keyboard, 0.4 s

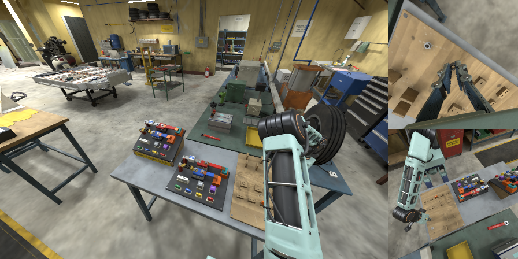R 509 641 423, 0 100 0, 47 0 -88, 12. Base. Camera 690, 0 59 81, 100 0 0

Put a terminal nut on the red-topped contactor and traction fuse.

> a79 r25 w18 q36 x12
